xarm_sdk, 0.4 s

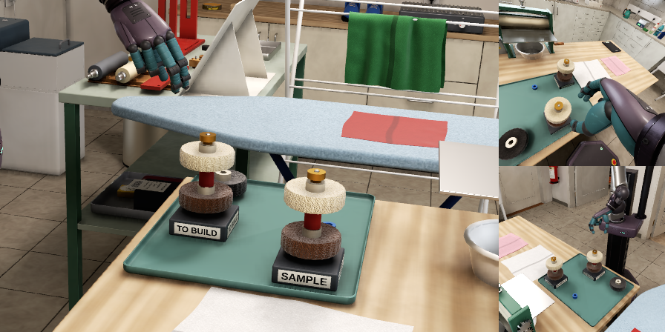R 443 25 273, 32 15 -94, 40 -91 -1, 51, tips 16 14 124, 24 80 125, 6 80 125, -10 41 65, -21 40 59. Camera 436 -1295 587, 10 94 -33, 99 -9 5
arm.set_servo_cartesian([442.8, 25.2, 272.5, -179.7, -20.7, 23.7])
arm.set_gripper_position(448)
arm.move_thumb(15.5, 14.2, 124.1)
arm.move_index(23.7, 79.8, 125.2)
arm.move_middle(6.1, 79.8, 125.0)
arm.move_ring(-9.9, 40.7, 65.2)
arm.move_little(-21.3, 39.8, 59.0)

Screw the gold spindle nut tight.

arm.set_servo_cartesian([437.6, 25.0, 275.3, -180.0, -21.8, 25.0])
arm.set_gripper_position(450)
arm.move_thumb(15.6, 14.0, 124.0)
arm.move_index(23.7, 80.0, 125.3)
arm.move_middle(6.1, 80.1, 125.0)
arm.move_ring(-9.9, 40.7, 65.4)
arm.move_little(-20.7, 38.9, 59.5)
